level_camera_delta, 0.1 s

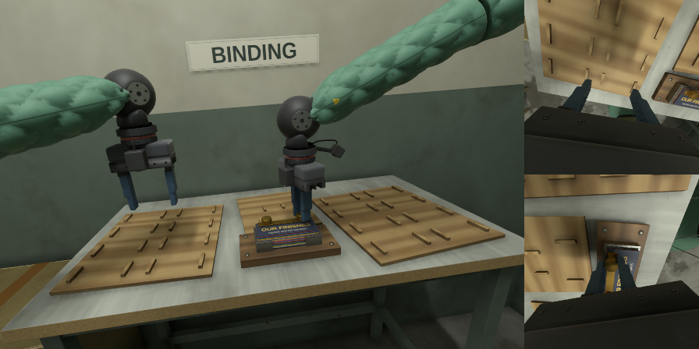R 70 257 502, 0 100 0, 41 0 -91, 23. L -238 190 468, 0 100 0, 99 0 13, 70. Camera 331, -2 30 95, 100 7 0

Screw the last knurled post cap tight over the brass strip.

R500500500500500500511 L500500500
